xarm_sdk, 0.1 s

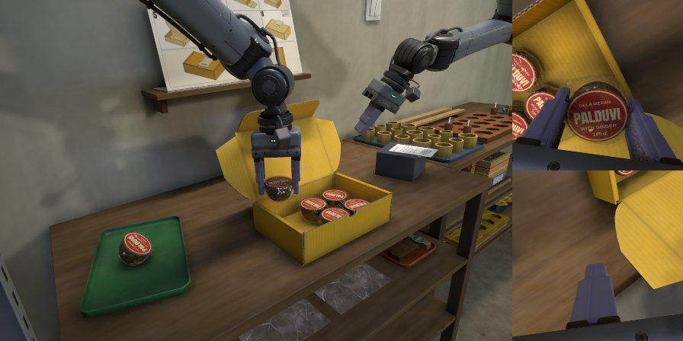R 241 -61 167, 38 39 -84, 18 86 48, 0. L 214 267 113, 0 0 -100, 70 71 0, 60. Base. Camera -244 669 390, 74 -56 -36, -62 -78 -7
right.set_servo_cartesian([241.5, -60.6, 166.9, 150.2, 15.0, 159.7])
right.set_gripper_position(0)
left.set_servo_cartesian([213.5, 266.8, 113.0, -179.9, 0.1, 135.4])
left.set_gripper_position(542)
base.move(0.0, 0.0, 0.0)

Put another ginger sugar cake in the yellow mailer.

right.set_servo_cartesian([241.4, -60.7, 166.9, 150.1, 15.0, 159.7])
left.set_servo_cartesian([211.4, 244.1, 111.7, -179.8, -0.1, 132.9])
left.set_gripper_position(520)
base.move(-0.1, -0.1, 0.0)
